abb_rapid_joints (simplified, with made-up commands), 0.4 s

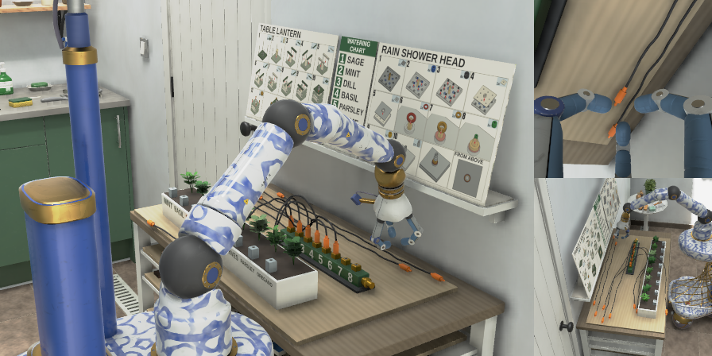R joints -18 45 -12 74 18 47 -1, 679 144 939, 26 13 -96, 97 0 26, 30, tips 0 -23 133, 20 11 133, -20 12 133. Torso joints 528. Base. Camera -423 -1028 1623, 50 81 -31, 85 -53 0
MoveAbsJ [-18.5,45.3,-12.2,73.6,18.3,46.8,-0.6], v10, fine, tool0;
g_MoveTo 30.3;
Set_thumb [0.0,-23.0,133.0];
Set_index [20.3,11.2,132.7];
Set_middle [-20.1,11.8,133.0];
Set_torso [527.7];
Set_base [0.0,0.0,0.0];

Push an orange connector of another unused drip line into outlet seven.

MoveAbsJ [-25.2,51.7,-18.5,70.1,13.3,43.1,8.9], v150, fine, tool0;
g_MoveTo 30.5;
Set_thumb [0.0,-23.2,132.9];
Set_index [20.6,11.8,133.4];
Set_middle [-20.1,11.9,133.1];
